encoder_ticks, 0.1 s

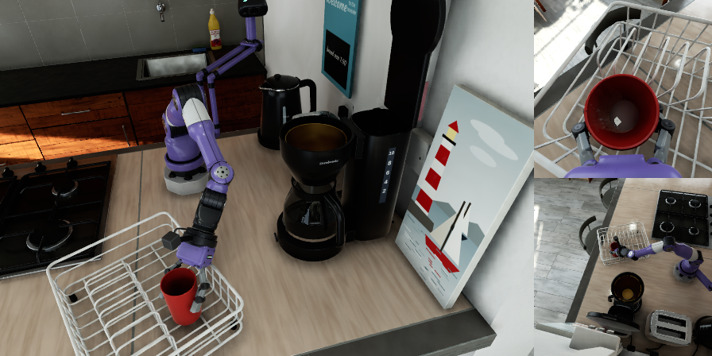R joints 32 47 83 37 13 31, 323 -387 77, 7 -74 -67, -100 -9 0, 63. Camera 712 -659 688, -43 68 -59, 86 51 -4
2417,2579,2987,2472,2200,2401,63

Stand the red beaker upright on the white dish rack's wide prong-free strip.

2417,2581,2987,2471,2200,2402,82
